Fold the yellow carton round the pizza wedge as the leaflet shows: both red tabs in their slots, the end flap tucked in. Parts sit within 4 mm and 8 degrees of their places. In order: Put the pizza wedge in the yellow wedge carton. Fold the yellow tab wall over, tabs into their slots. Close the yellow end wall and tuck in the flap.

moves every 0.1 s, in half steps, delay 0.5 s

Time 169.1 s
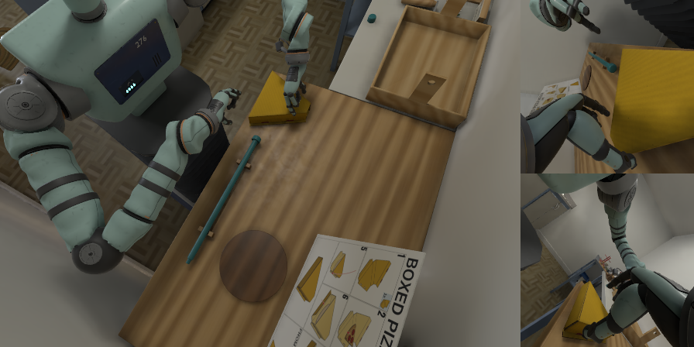C568 R476654356536586537536450579048t513498604i512581605m505537563e413630259 L523666369535592483544500590050t516507602i516425607m506464562e511608467

hold
hold
hold
R494498500
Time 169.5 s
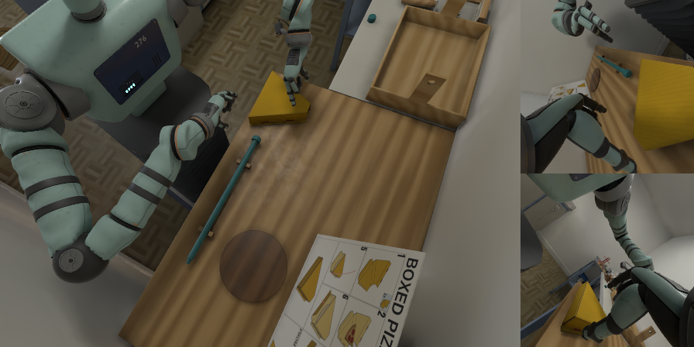C568 R475652353536585538535450579049t513498604i512581605m505537563e411626257 L523654369535592483544500590060t513511603i514413605m506464562e510601467

hold
R496498501
hold
hold
hold
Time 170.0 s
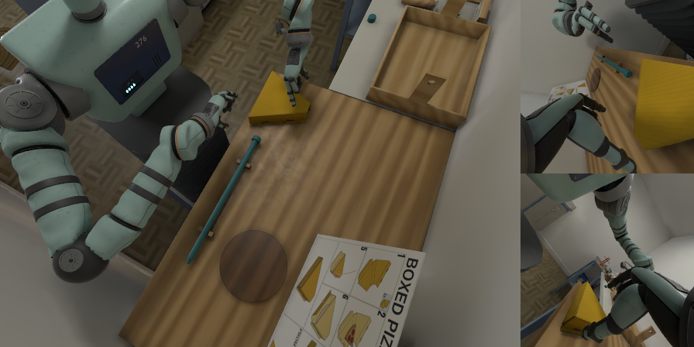C568 R475652353536585538535450579049t513498604i512581605m505537563e411626257 L523654369535592483544500590061t513510603i513411604m506464562e510601467

hold
hold
hold
hold
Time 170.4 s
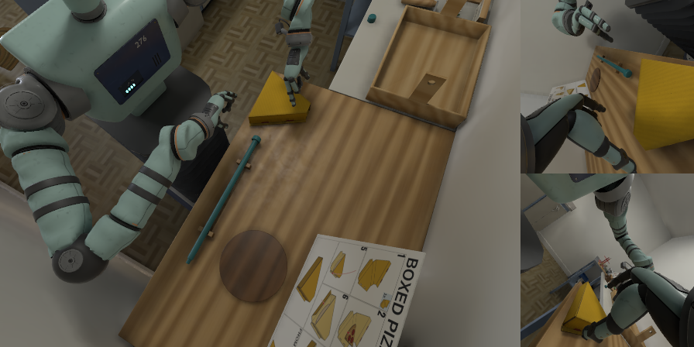C568 R474652353536585538535450579049t513498604i512581605m505537563e411626257 L523654369535592483544500590061t513511603i513411604m506464562e510601467

hold
hold
hold
hold
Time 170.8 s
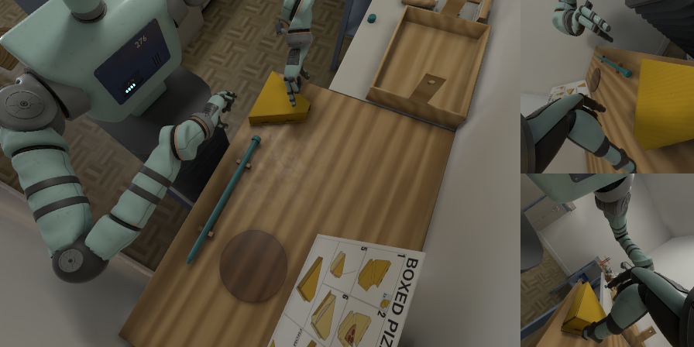C568 R474652353536585538535450579049t513498604i512581605m505537563e411626257 L523654369535592483544500590061t513510603i513411604m506464562e510601467

done
